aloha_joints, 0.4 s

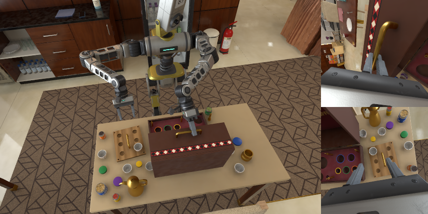R joints 111 74 -110 117 -104 65 42, 474 -314 258, 48 4 -88, 9 -100 0, 65. L joints 106 -4 -112 47 -104 63 -29, 692 12 329, 69 13 -71, -72 2 -70, 12. Torso joints 449. Base. Camera 1142 -188 1105, -64 7 -77, 16 99 -5
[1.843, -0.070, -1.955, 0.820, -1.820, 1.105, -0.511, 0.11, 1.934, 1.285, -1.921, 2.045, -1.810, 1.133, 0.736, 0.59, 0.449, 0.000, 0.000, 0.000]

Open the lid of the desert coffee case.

[1.834, -0.086, -1.960, 0.791, -1.828, 1.097, -0.507, 0.06, 1.934, 1.286, -1.921, 2.046, -1.810, 1.133, 0.736, 0.59, 0.449, 0.000, 0.000, 0.000]
